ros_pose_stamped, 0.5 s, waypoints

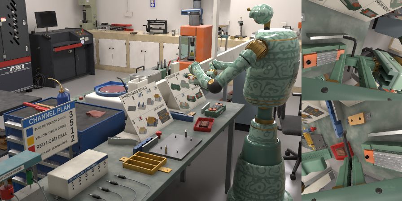R 417 1 976, -1 71 -70, 0 -70 -71, 5. L 440 37 1012, -1 -70 -71, -1 -71 70, 26. Base. Camera -463 2401 1669, 47 -83 -29, -87 -49 -1
right_pose: {position: {x: 0.4172, y: 0.0006, z: 0.9758}, orientation: {x: -0.923, y: 0.000, z: 0.006, w: 0.385}}
right_gripper: {position: 0.0050}
left_pose: {position: {x: 0.4397, y: 0.0365, z: 1.0121}, orientation: {x: 0.925, y: -0.006, z: -0.003, w: 0.379}}
left_gripper: {position: 0.0263}
base: {forward: 0.0000, left: 0.0000, turn_left: 0.000}

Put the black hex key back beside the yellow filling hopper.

right_pose: {position: {x: 0.4171, y: 0.0020, z: 0.9758}, orientation: {x: -0.924, y: 0.000, z: 0.006, w: 0.384}}
right_gripper: {position: 0.0000}
left_pose: {position: {x: 0.4395, y: 0.0385, z: 1.0114}, orientation: {x: 0.925, y: -0.006, z: -0.003, w: 0.380}}
base: {forward: -0.0031, left: 0.0575, turn_left: -0.028}
